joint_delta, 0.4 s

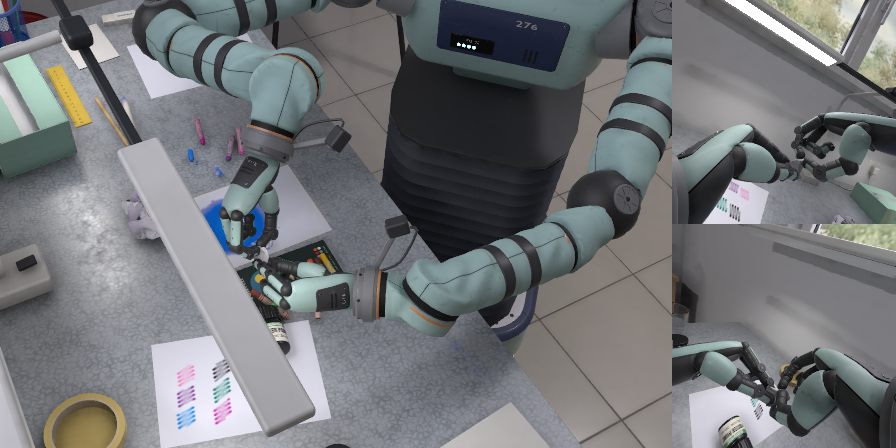R joints 82 68 -40 113 78 -103 124, 648 -212 165, 31 26 -92, 87 -48 16, 0, tips 14 33 89, 18 45 91, 6 37 56. L joints 92 13 -44 46 139 -44 13, 654 -201 156, -44 -87 -24, -86 48 -16, 0, tips 13 -36 105, 14 -45 106, 5 -38 53. Torso joints 92. Camera 1223 18 963, -62 -15 -77, -28 96 4

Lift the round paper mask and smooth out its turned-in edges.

R502508504503510498499507t500492501i496509501m500500506 L499507504501503492502500t505465480i508535478m500500500
